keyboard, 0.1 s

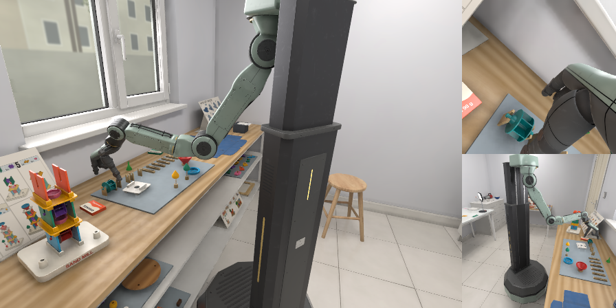R -537 495 1014, 6 99 15, -93 0 38, 81, tips 19 -13 148, 19 123 149, 8 52 90, -13 48 80. Base. Camera 595, 1 35 94, 100 -4 0

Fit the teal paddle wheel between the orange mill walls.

> f1 x14 thumb 0 3 0 index 0 -3 0
